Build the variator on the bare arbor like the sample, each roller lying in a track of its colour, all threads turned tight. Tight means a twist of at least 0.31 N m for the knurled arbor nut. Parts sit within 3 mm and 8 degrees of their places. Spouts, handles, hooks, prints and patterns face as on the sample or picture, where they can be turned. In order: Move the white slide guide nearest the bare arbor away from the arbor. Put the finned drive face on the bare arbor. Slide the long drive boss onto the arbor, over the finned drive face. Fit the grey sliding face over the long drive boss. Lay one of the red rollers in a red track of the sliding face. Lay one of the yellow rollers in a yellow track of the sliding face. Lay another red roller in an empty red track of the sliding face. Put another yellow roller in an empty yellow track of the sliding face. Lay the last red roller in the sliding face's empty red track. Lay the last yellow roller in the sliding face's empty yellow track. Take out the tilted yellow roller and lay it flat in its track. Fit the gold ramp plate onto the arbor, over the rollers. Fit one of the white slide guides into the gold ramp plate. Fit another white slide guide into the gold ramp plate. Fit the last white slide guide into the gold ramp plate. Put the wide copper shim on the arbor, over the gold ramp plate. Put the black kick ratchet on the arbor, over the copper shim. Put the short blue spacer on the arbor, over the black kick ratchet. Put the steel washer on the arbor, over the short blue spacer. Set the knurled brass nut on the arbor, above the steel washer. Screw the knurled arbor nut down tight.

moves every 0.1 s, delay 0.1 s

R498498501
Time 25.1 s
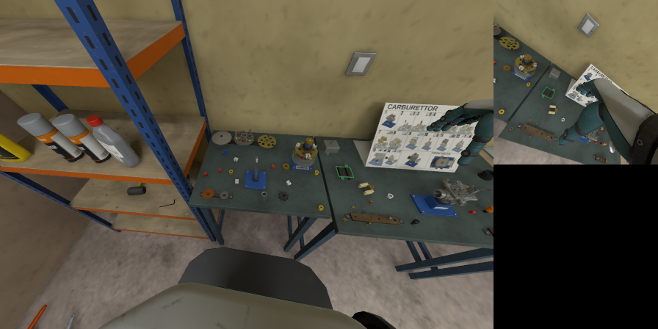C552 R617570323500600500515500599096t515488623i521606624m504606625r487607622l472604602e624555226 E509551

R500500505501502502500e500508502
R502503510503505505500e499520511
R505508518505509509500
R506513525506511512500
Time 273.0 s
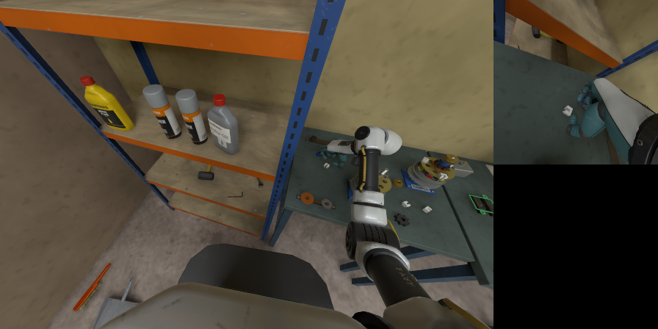C553 R586642363508599507433501574017t517525606i517570608m506543574r490540566l479538559e572614274 E509551

R491500493519500479500
R495507496516501482500
R499511499511501488500
R502511501
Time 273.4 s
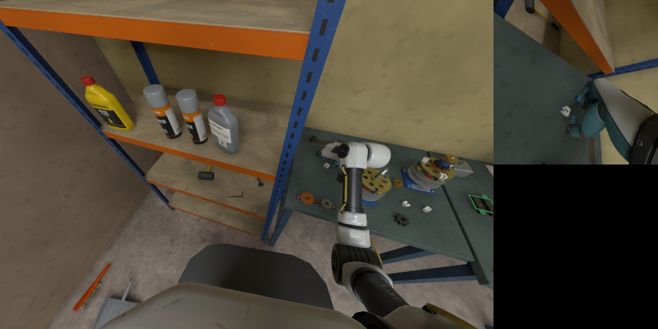C553 R584643362532590529434500575017t517525606i517570608m506543574r490540566l478539559e564624263 E509551

R502506502502500498500
hold
hold
hold
hold
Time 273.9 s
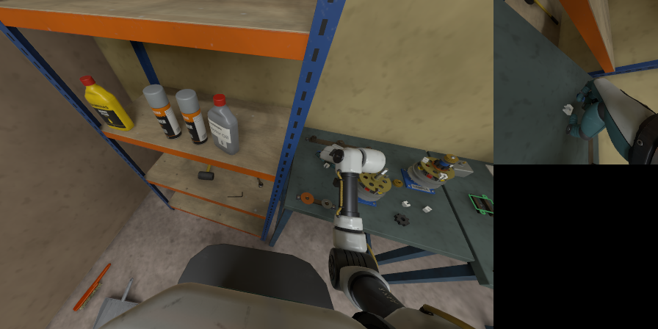C553 R585645363535588531434500575017t517525606i517570608m506543574r490540566l478539559e562626261 E509551

hold
R501504501
R503510503500499500500
R505514504
R505513504
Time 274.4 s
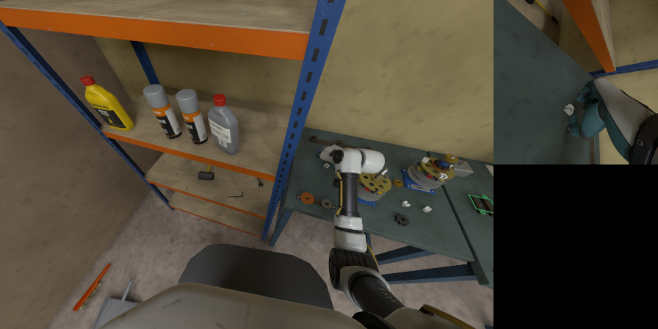C553 R586647363535588531433500575017t517525606i517570608m506543574r490540566l478539559e562626261 E509551

R503508503
hold
hold
hold
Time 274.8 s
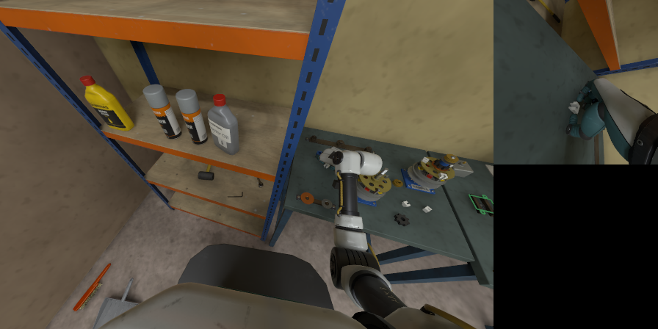C553 R587651365535588531433500574017t517525606i517570608m506543574r490540566l478539559e563625261 E509551

hold
R499498499
Rt501505500i501495500
hold
Ri501495500
Ri500495500
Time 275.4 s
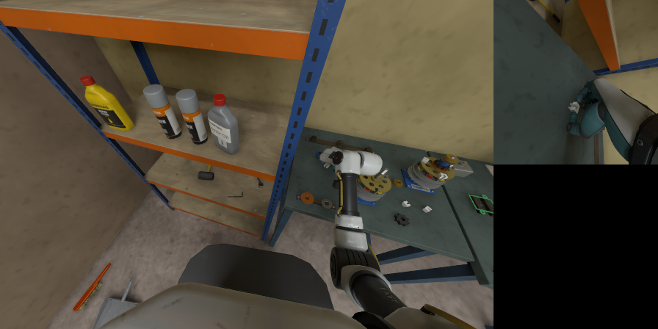C553 R587651365535588531433500574011t518529606i518565608m506543574r490540566l478539559e563625261 E509551

Rt500501500i500495500
Rt500501500i500495500
Rt500499500i500499500
Rt500502499i500498499m500500499r500500499l501500499
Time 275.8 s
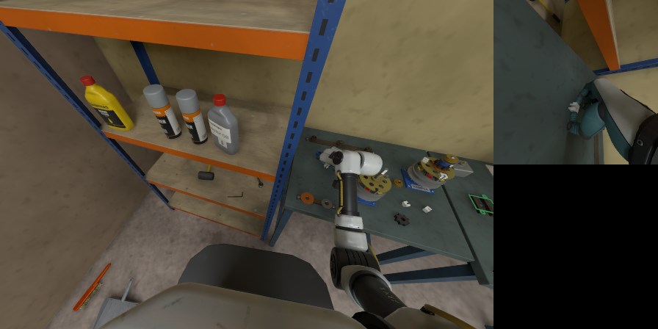C553 R587651365535588531433500574008t518530607i518561608m506543574r490540566l478539559e563625261 E509551

Rt500505497i501496497m500500497r500500497l501500497
Rt500506497i501494497
R499494499m500500497r500500497
R499488499t500506498i501492497m500500497r500500497l500500498
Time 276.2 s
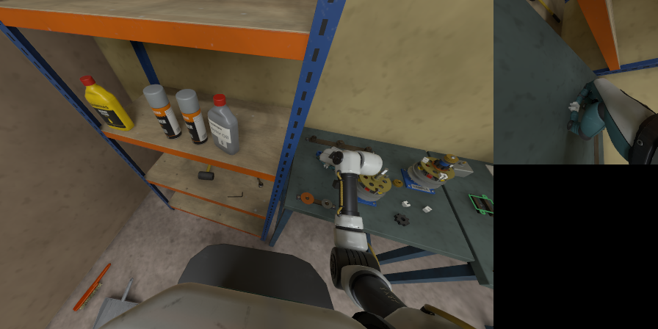C553 R587651365535588531433500574006t518531606i518561608m506544571r490540563l479539557e563625261 E509551

R501478498500505500500m500500497l501500498
R503470495499512499500m500500497r500500497l501501498
R506465490498520499500t501506497m500500497r500500497l500501498
R509464486498527500500
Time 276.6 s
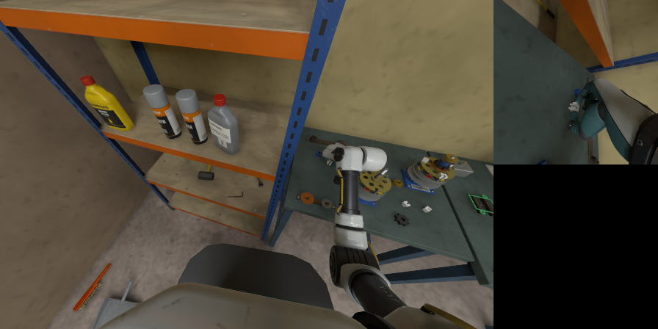C553 R588643364538588527440501580006t518531607i518561608m507544568r490540560l479540554e562625262 E509551

R512464483498532500500m500500497r500501497l500500498
R514465482498534500500
R514467480499534500500t500506497m500501497l500501498
R515470479500534501500
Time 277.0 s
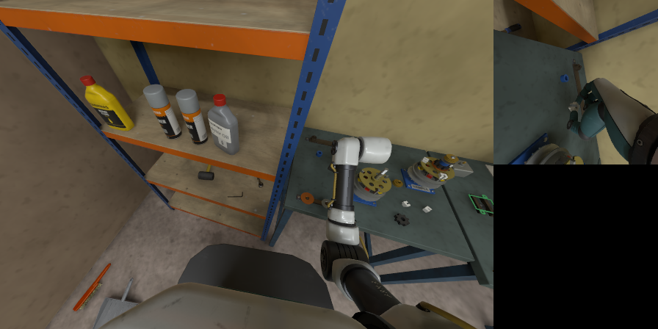C553 R594630357545589508477502597006t518531607i518561608m507544564r491541557l479540552e557625265 E509551

R515474478500534501500r499501499
R515478479500535500500
R513483479500534499500
R512488479500534499500
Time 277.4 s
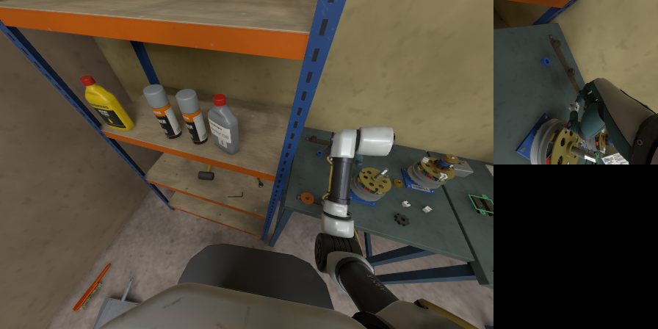C553 R600621348543590489521501598006t518531607i518561608m507545563r490542556l478541551e554623270 E509551

R512493479500534498500
R512500479499533498500
R509506482498528498500
R506510488499520498500
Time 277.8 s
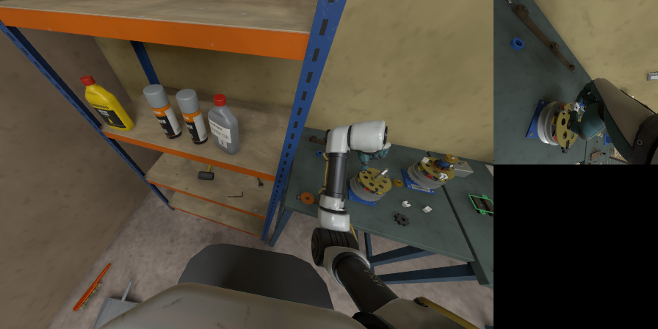C553 R604620340536589472561501580006t518531607i518561608m507545563r490542556l478541551e552621273 E509551

R503510493499511498500
hold
R499501498
hold
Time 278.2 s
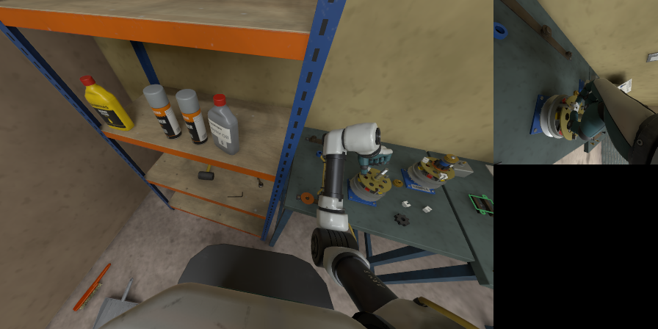C553 R606623337533588466571500570006t518531607i518561608m507545563r490542556l478541551e552622273 E509551

hold
R499500500501499500500t500508496i502490494r500501500
R499501500502498500500t501515492i504484490m500500501r500501501l500500501
R499503500502498500500t502521488i505479486
R499503499r500501500
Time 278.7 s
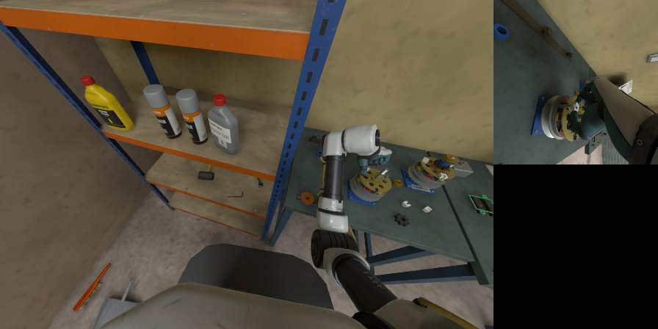C553 R606624337533589468570499571006t518531607i518561608m507545563r490542557l478541552e552622272 E509551

R499503500t502522487i505478485m500500499l500500499
R498501501500501500500
R498501501t501522487r500500499
R498501500
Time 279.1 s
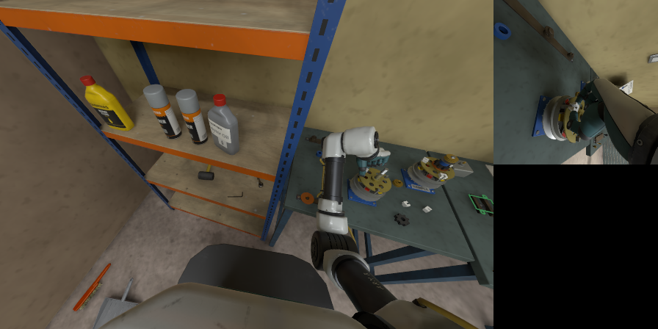C553 R606626338533589468570499571006t519531607i518561608m507545563r490543556l478541551e552623271 E509551

R498502499
R499501499
R499501499
hold
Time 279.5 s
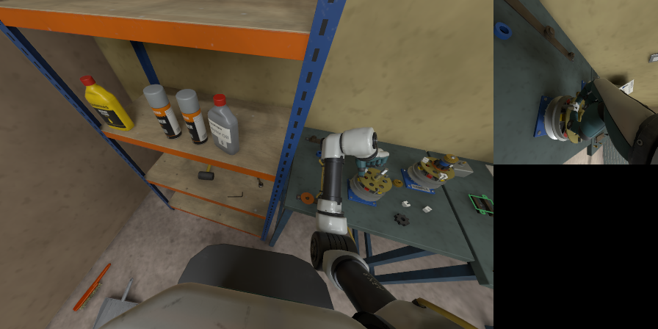C553 R606627338533589468570499571006t518531607i518561608m507545563r490543556l478541551e551623271 E509551

hold
hold
R499502499500501501500
R499505499
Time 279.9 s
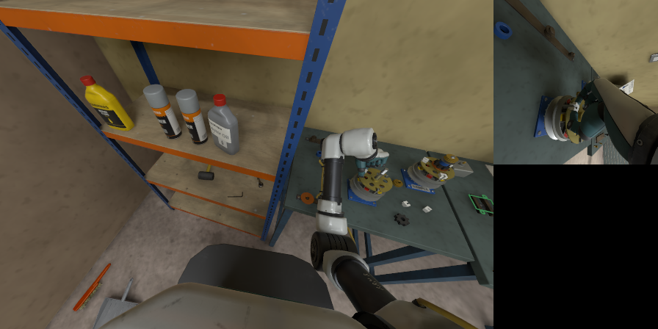C553 R606627338533589468570499571006t518531607i518561608m507545563r490543556l478541551e551623271 E509551

R500507499500501501500
R500506499
R499506498
R499505498
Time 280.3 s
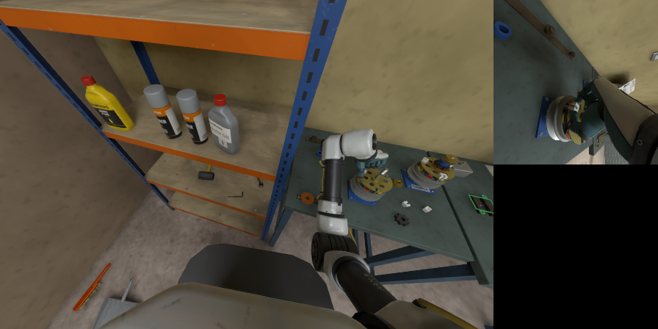C553 R606629338532589469571499570006t518531607i518561608m507545563r490543556l478541551e552623271 E509551

R499503499499500501500
R499500500
R499499499
hold
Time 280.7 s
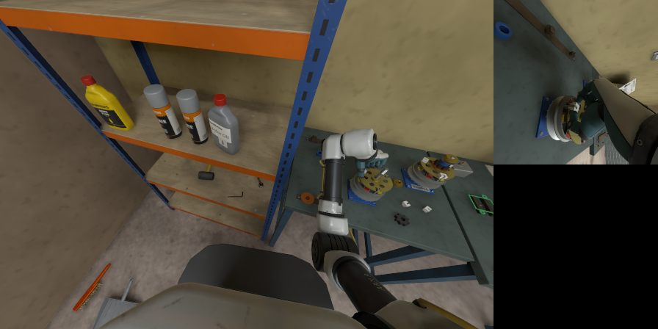C553 R606628338531590469571500570006t518531607i518561608m507545563r490543556l478541551e552623271 E509551

hold
R498499499501500501500t501517491i503483490
Rt500506497i501494497
Rt500499500i499501500
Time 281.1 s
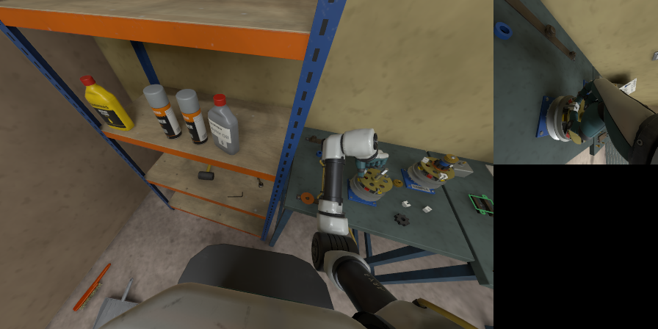C553 R606628338531590469571500570006t518531607i519561608m507545563r490543556l478541551e552623271 E509551

R499499500t500496501i499503500
R498494500t500494501i499505500
R498488501t499493500i499508500m500499505r500498504l501499504
R497483501t499495499i499507500m500498507r500499504l501499503
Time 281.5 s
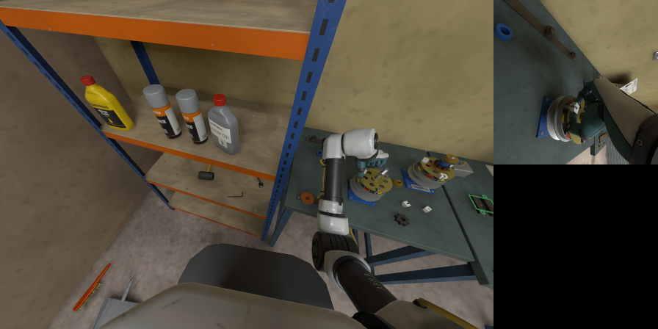C553 R605628338530590469571500570013t518527608i518564608m507545563r490543556l478541551e552623271 E509551

R497483501t499500499i499503500m500499509r500498507l501498506
R497489501m500500506l500499503
R498494500i500499500m500501504r500500504l500500503
Rr500500502l500500502
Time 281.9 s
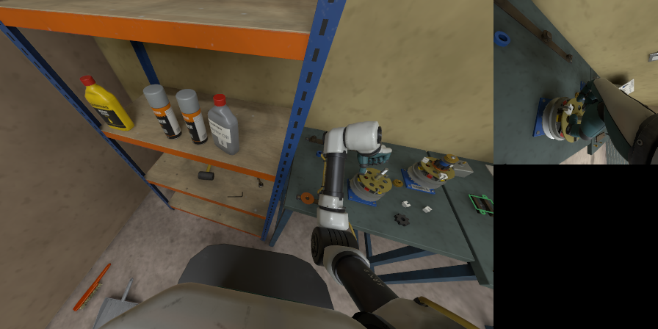C553 R605623339530590469571500570016t517525607i517569608m507543572r490540563l478539557e552621273 E509551

Rm500500502r500500502
hold
R501495500500499501500t500499500r500500502l501500501
R505488503499496503500l501500501
R514480506498491506500
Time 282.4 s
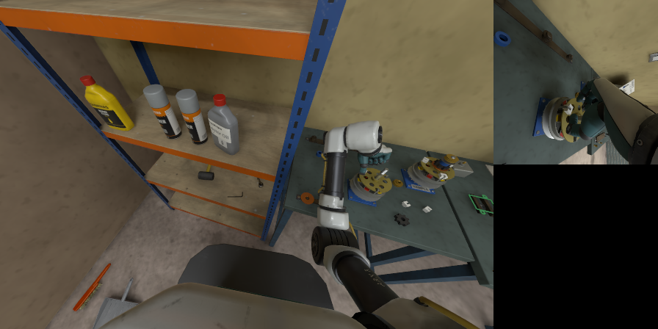C553 R605622339530590469570501571016t517525607i517569608m507543574r490541566l479539559e552621274 E509551

R524473508497485510500
R535473506497480514500
R542477502497475516500
R545490494498473517500
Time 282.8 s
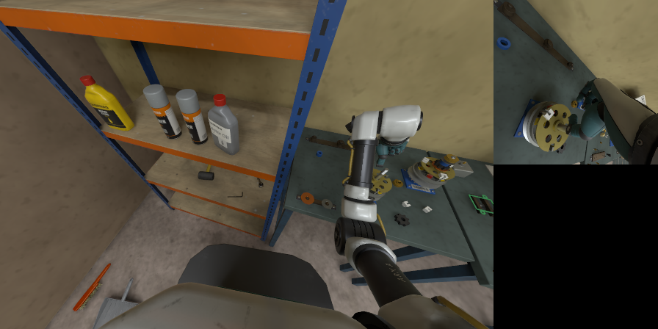C553 R615614342523593471554513583016t517525607i517569608m507543574r490541566l479539559e566614277 E509551

R544503486500473516500
R542516480502475515500
R541525475504476515500
R539531471506478515500
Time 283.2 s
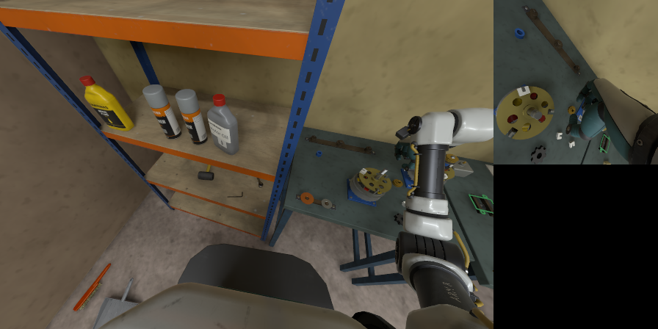C553 R631617337513596476519521596016t517525607i517569608m507543574r490541566l479539559e593605265 E509551

R536537465509480515500
R531543461512482515500
R524544462513485513500
R518542467512489510500
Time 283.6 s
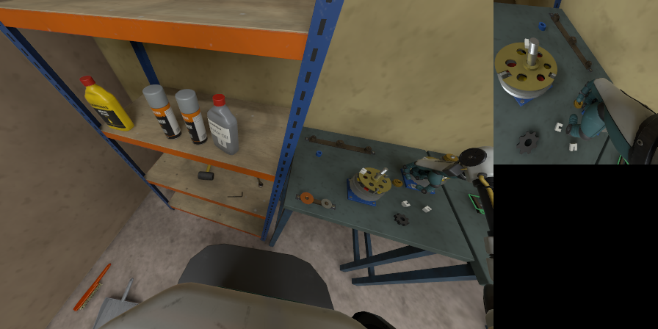C553 R644632325499599488489512599016t517525607i517569608m507543574r490541566l479539559e612593239 E509551

R510535477509493507500
R504526486505496504500
R500514494
hold
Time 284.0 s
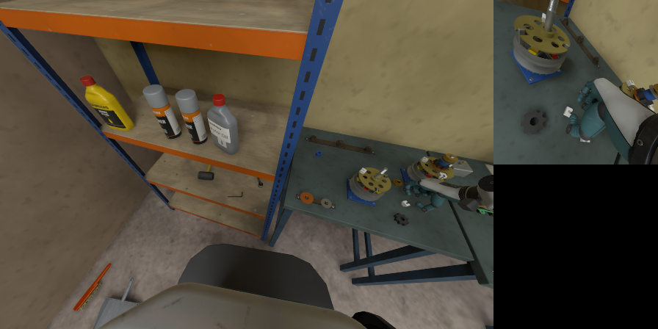C553 R647644318491600498479500598016t517525607i517569608m507543574r490541566l479539559e615588229 E509551

hold
hold
R498505499
R498511500501501500500
R497516500
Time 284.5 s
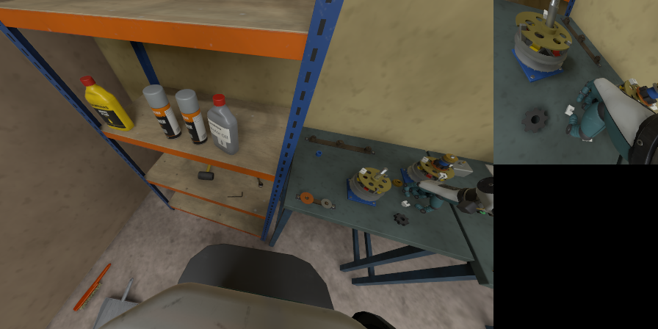C553 R648646318491600498479500598016t517525607i517569608m507543574r490541566l479539559e615589229 E509551

R497514499500501500500
R497509499
hold
hold
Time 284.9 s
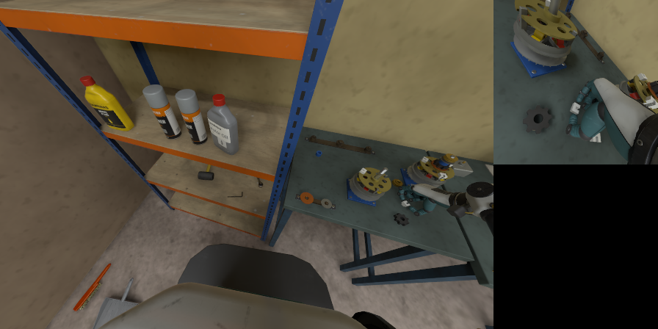C553 R647652317491600498480500598016t517525607i517569608m507543574r490541566l479539559e613592230 E509551

hold
hold
Rt501505500i501495500
hold
Ri501495500
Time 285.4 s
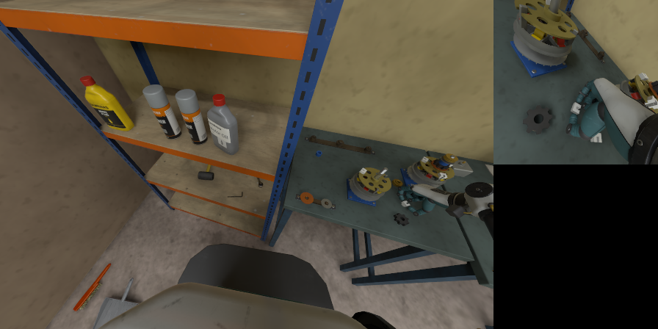C553 R647652318491600498481500598013t517527607i517566608m507543574r490541566l479539559e613592230 E509551

Rt500502500i500495500
Rt500502500i500495500
Ri501495500
Rt500500499i500498499r500500499
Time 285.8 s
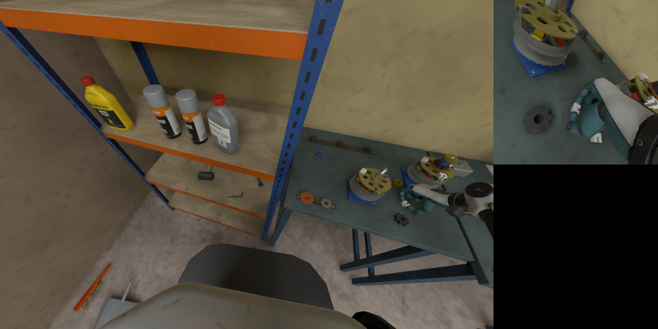C553 R647652318491600498481500598007t517530607i518561609m507543574r490541566l479539559e613592230 E509551

Rt500503497i501497497m500500497r500500497l500500498
Rt501506497i501495496
Rm500500497r500500497l501500497
R499497500t500506498i501492497m500500497r500500497
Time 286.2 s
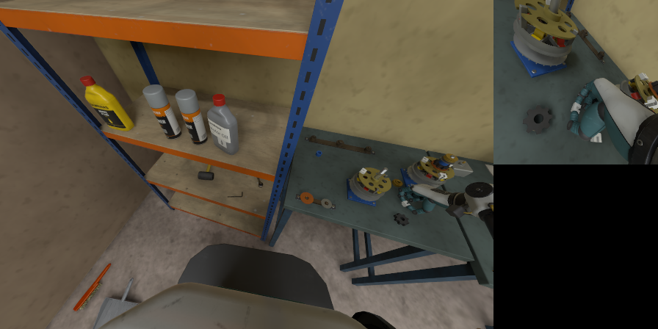C553 R647652318491600498481500598006t518531606i518561608m507543572r490541564l479539557e613592230 E509551

R499492500m500500497r500500497l501501498
R498485500m500500497r500500497l500500498
R494474502m500500497r500500497l500500498
R489466506500499500500
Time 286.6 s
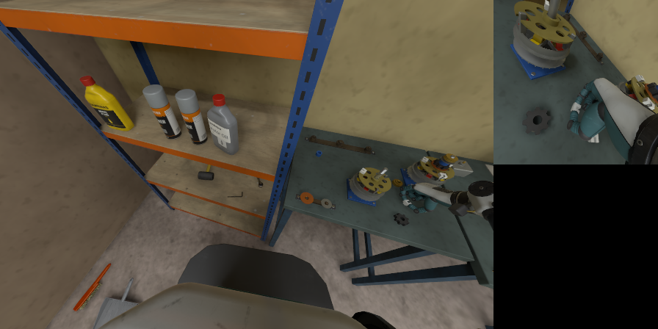C553 R647649318491600498481500598006t518531606i518561608m507543568r490541561l479540555e614591229 E509551

R479458513499498500500m500500497r500501497l500501498
R470454520499497500500
R462452524m500500497l500501498
R459455526500498501500m500501498r499501498
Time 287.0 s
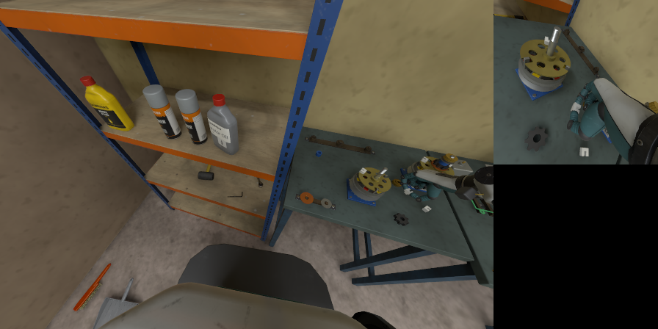C553 R639633323491600497478501598006t518531607i518561608m507543565r490541558l479541552e616586229 E509551

R458465524
R460476523
R471492516m500501499r500501499l500501499
R483505509501499500500
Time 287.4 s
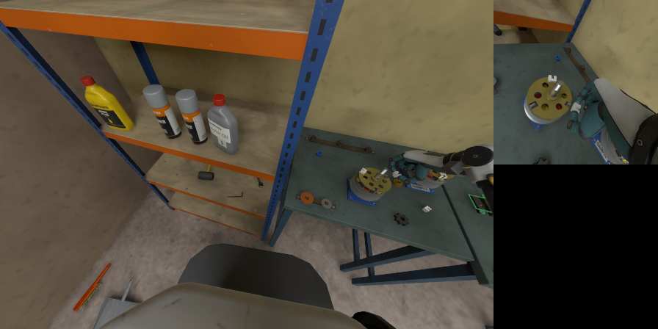C553 R624622332490600497477500597006t518531607i518561608m507544563r490542556l478541551e614590235 E509551

R493508502
hold
R499499499
hold
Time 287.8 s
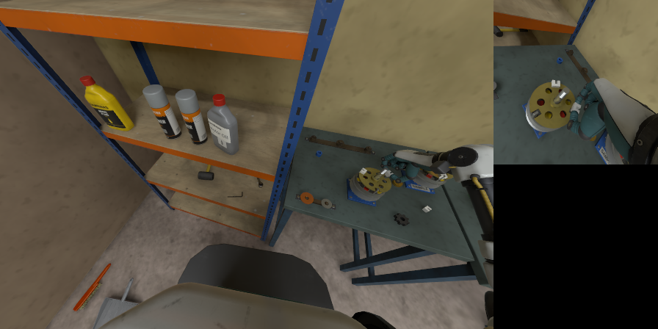C553 R621624334490600498476500597007t518531607i518561608m507545563r490543556l478542551e612594237 E509551

hold
R499500500501500499500t501511494i503487492m500500501r500500501l500500501
R499503501502499499500t501518490i504480487
R499504500t502520488i505478485
R498504500t502521488i504477485
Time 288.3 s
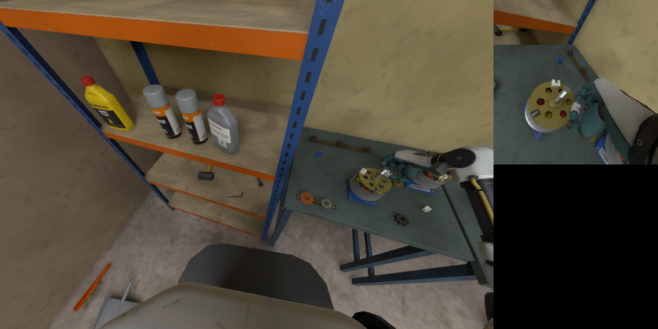C553 R621625334491600499475498597006t518532606i519561608m507545563r490543556l478542551e612595237 E509551

R499502499500501500500r500501499
R501501500m500500499
R501501500t502522487l501500499
R500502500
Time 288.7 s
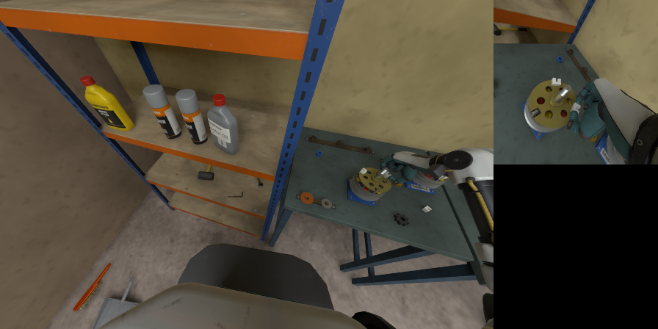C553 R622627334491600500476498597006t518531607i518560609m507545563r490543556l478542551e611595236 E509551

R499502499
R499502499
R498502499
hold
